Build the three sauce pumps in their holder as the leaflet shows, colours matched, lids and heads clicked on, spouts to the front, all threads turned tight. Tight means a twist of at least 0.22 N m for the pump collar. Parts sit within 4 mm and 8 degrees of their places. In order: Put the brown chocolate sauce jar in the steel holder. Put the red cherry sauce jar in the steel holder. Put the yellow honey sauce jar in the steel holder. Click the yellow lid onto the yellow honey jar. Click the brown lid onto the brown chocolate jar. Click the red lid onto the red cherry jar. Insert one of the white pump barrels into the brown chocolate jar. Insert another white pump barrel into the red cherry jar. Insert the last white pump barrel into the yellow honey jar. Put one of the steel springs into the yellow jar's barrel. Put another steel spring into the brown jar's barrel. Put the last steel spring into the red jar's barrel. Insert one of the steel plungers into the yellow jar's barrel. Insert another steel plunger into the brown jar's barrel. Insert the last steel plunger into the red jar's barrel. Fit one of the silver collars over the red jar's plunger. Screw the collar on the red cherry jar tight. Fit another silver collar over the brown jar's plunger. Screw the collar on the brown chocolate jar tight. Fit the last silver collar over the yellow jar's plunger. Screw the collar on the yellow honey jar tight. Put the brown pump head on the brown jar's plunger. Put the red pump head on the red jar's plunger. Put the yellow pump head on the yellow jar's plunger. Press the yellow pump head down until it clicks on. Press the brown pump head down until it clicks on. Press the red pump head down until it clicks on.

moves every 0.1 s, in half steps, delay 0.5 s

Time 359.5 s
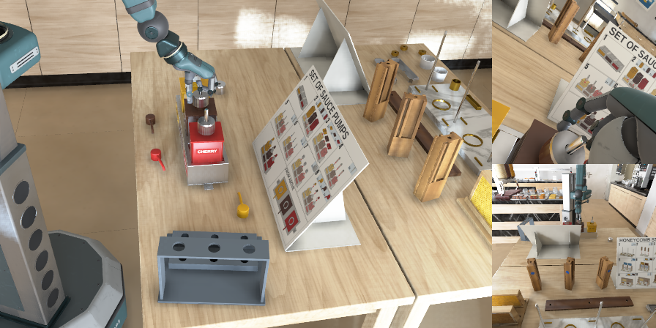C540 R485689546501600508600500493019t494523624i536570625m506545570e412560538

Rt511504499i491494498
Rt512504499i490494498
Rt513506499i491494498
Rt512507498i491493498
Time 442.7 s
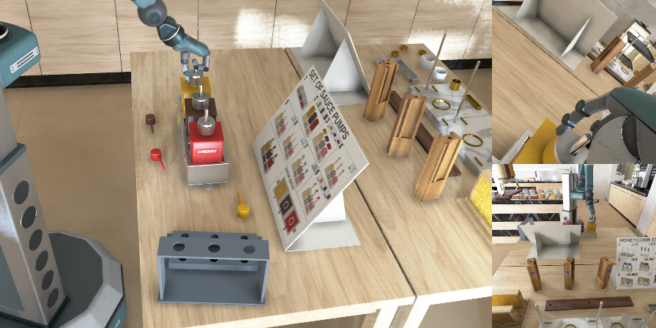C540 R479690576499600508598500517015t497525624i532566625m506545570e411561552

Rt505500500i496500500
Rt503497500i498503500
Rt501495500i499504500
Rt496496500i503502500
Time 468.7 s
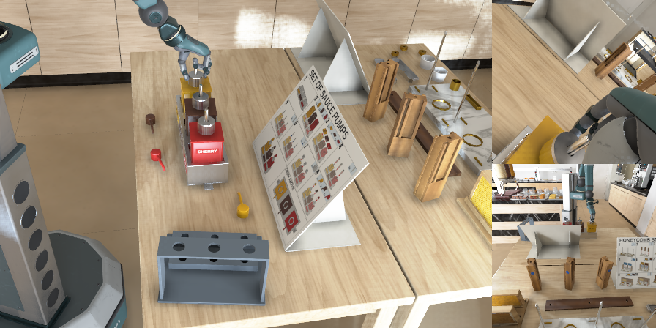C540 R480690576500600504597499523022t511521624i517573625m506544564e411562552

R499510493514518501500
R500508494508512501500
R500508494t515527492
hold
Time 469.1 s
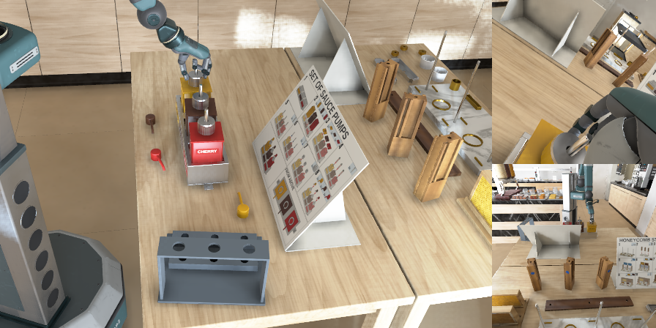C540 R480690576500599515600499507022t508521623i518572625m506545563e411562551

Rt516528492i500475492
hold
R502506496496498501500t517528492
R502506496493492501500
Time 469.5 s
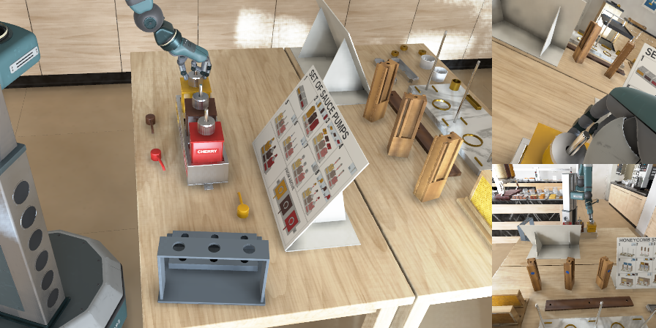C540 R480691576502597524600499495022t508521623i518572625m506545563e412562551

R502506496490490501500i502476493
R502504496491490502500t512522495i502482495
Rt503508499i501494499
R500504494498500501500t498499500i501501500
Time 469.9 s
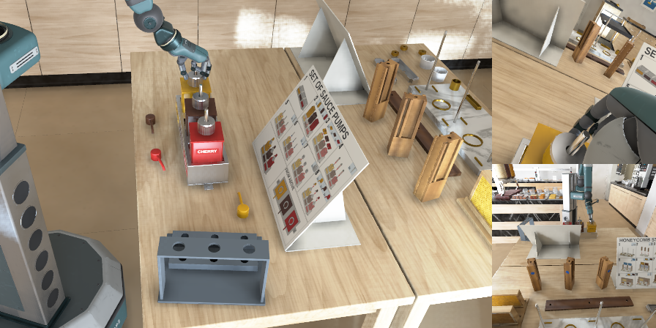C540 R480691576502597524600499495023t510521623i516572625m506545563e412562551

Rt498497499i500503500
Rt499495499i500505500
Rt501492500i499508500m500499505
Rt503495501i500505500m500498507
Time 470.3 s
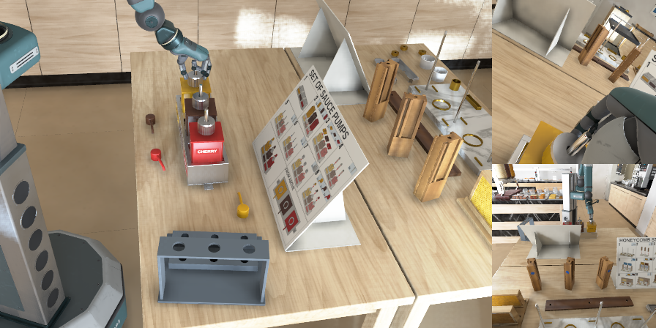C540 R480691576500598518600499503023t513520624i515572625m506545563e412562551

Rt503498501m500498507
Rm500500506
Rt501501500m500501505
hold
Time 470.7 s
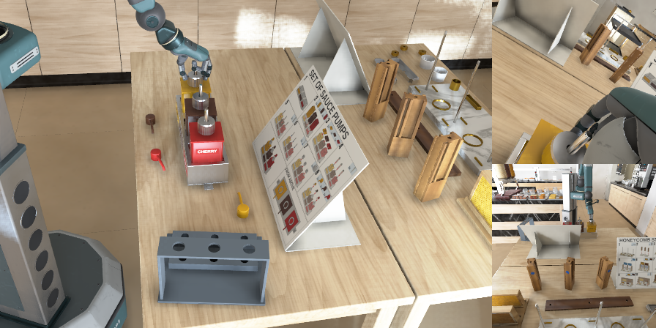C540 R480691575500598517600500503028t511517623i515576625m506545563e412562551

Rt501500500
hold
R501500502499498498500t501501500i500499500
R501500502496494498500
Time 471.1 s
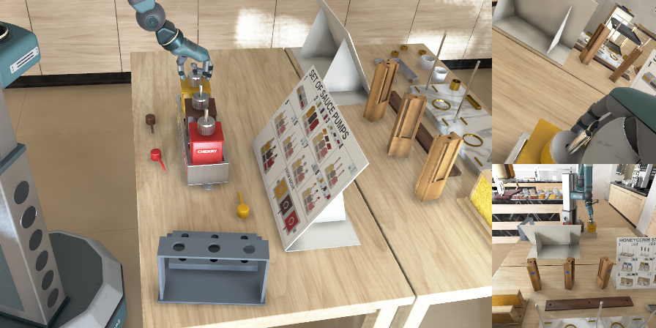C540 R480691575500598518600500503034t514512624i515581625m506542571e412562551

R500498503492488499500
R500498503489484499500
R500498503487482498500
R498498501487482498500
R498496501487482498500
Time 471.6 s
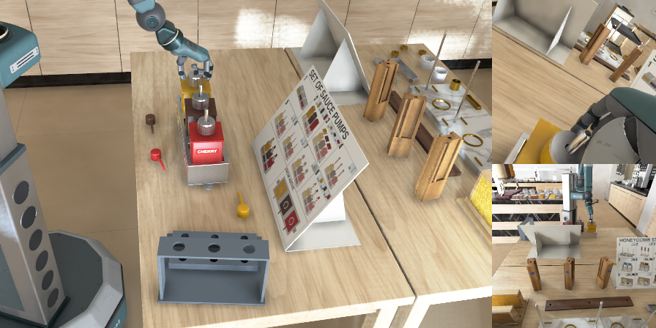C540 R480691575500599517600500503034t515513624i515581625m506544574e412562551

R500496503487482498500
R500498503486482496500
R498498504486482496500
R498498504487482498500
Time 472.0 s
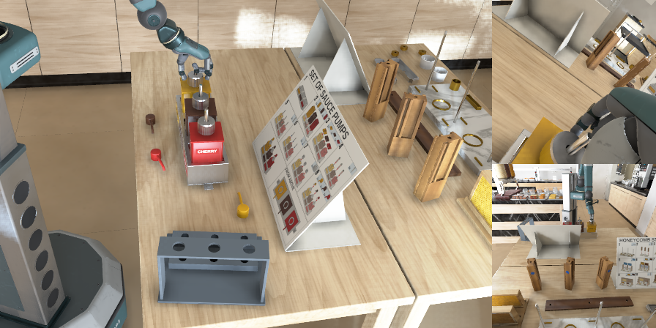C540 R480691575500600510599499514033t515513624i515580625m506544574e412562551

R500498503489484496500
R500498503490486498500
hold
hold
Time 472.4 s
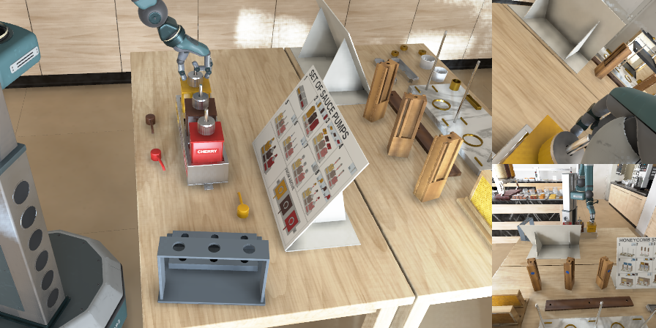C540 R480690575501600501596499527033t515513624i515580625m506544574e411561552

hold
Rt500510500i500490500
Rt500507500i500493500m500500499
Rt501516498i501485498m500500497
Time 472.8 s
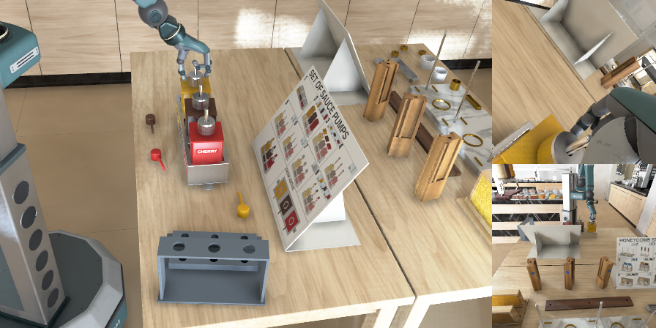C540 R480690576503600493593499538033t515513624i515580625m506544574e411561552

Rt502524494i503477494
R500502500t502526493i503475493m500500497
R499508498t502527493i503473492m500500497
R500510497503506500500m500500497
